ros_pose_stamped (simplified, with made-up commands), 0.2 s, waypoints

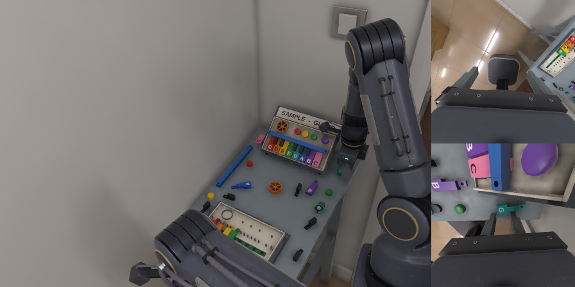R 126 -526 20, 0 0 -100, -39 -92 0, 32. L 444 38 264, 0 0 -100, 0 -100 0, 110. Base. Camera 324 285 901, 18 -71 -68, -98 -13 -12
right_pose: {position: {x: 0.1261, y: -0.5264, z: 0.0204}, orientation: {x: -0.980, y: 0.201, z: 0.000, w: 0.000}}
right_gripper: {position: 0.0319}
left_pose: {position: {x: 0.4441, y: 0.0378, z: 0.2638}, orientation: {x: -1.000, y: 0.000, z: 0.001, w: 0.001}}
left_gripper: {position: 0.1100}
base: {forward: 0.0000, left: 0.0000, turn_left: 0.000}

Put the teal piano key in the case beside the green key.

right_pose: {position: {x: 0.1253, y: -0.5264, z: 0.0173}, orientation: {x: -0.980, y: 0.200, z: 0.000, w: 0.000}}
left_pose: {position: {x: 0.4439, y: 0.0379, z: 0.2638}, orientation: {x: -1.000, y: 0.000, z: 0.000, w: 0.000}}
